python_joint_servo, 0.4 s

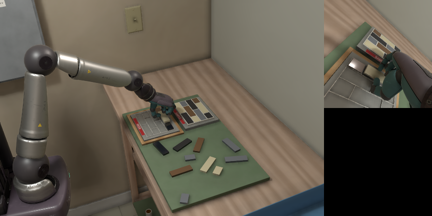R joints -49 26 -26 98 -2 24 22, 555 245 44, 0 1 -100, 99 14 0, 11, tips 17 29 107, 18 64 108, 6 45 63, -10 43 56, -22 42 51. Torso joints 560. Base. Camera 344 -1052 969, 13 82 -56, 98 -20 -7
arm.servo_j([-0.855, 0.446, -0.454, 1.711, -0.034, 0.410, 0.386])
arm.gripper.move(0.011)
arm.move_thumb(0.017, 0.029, 0.107)
arm.move_index(0.018, 0.064, 0.108)
arm.move_middle(0.006, 0.045, 0.063)
arm.move_ring(-0.010, 0.043, 0.056)
arm.move_little(-0.022, 0.042, 0.051)
torso.move(0.560)
base.move(0.000, 0.000, 0.000)

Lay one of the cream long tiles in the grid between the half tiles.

arm.servo_j([-0.872, 0.455, -0.468, 1.724, -0.051, 0.385, 0.395])
arm.gripper.move(0.000)
arm.move_thumb(0.017, 0.035, 0.103)
arm.move_index(0.019, 0.057, 0.105)
arm.move_middle(0.006, 0.044, 0.063)
arm.move_ring(-0.011, 0.042, 0.056)
